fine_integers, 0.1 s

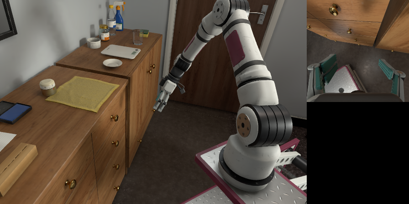R 317 -537 744, 45 -7 -89, -53 -82 -20, 108. Camera 863 263 1406, -45 -70 -56, -86 51 7
31744,-53656,74369,-28435,9118,-7114,10837

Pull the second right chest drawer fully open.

36010,-53320,70694,-27521,10184,-8016,9241
